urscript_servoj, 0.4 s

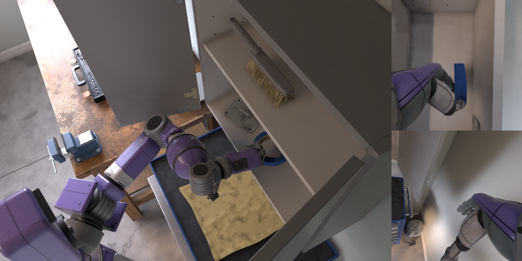R joints 8 138 67 88 120 -97 42, 362 -192 210, 0 0 -100, 100 0 0, 96, tips 15 -12 123, 21 106 124, 4 106 125, -13 107 122. L joints 130 70 -84 112 26 -102 17, 488 480 62, 4 86 -52, -94 -15 -32, 3, tips 18 -34 123, 17 -59 125, 6 -45 63, -11 -43 56. Torso joints 482. Camera 562 -25 1009, -24 46 -85, 94 31 -10
servoj([0.1439, 2.4164, 1.1616, 1.5403, 2.0931, -1.6949, 0.7363]) # right
rq_move(0) # right
set_thumb([0.015, -0.012, 0.123]) # right
set_index([0.021, 0.106, 0.124]) # right
set_middle([0.004, 0.106, 0.125]) # right
set_ring([-0.013, 0.107, 0.122]) # right
servoj([2.2731, 1.2231, -1.4722, 1.9570, 0.4590, -1.7752, 0.2933]) # left
rq_move(247) # left
set_thumb([0.018, -0.034, 0.123]) # left
set_index([0.017, -0.059, 0.125]) # left
set_middle([0.006, -0.045, 0.063]) # left
set_ring([-0.011, -0.043, 0.056]) # left
set_torso([0.482])

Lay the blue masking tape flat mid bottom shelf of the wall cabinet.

servoj([0.1380, 2.4147, 1.1591, 1.5450, 2.0919, -1.6905, 0.7376]) # right
servoj([2.2116, 1.2375, -1.5533, 1.9277, 0.3874, -1.7363, 0.4001]) # left
rq_move(255) # left
set_thumb([0.020, -0.065, 0.109]) # left
set_index([0.022, -0.027, 0.108]) # left
set_torso([0.483])
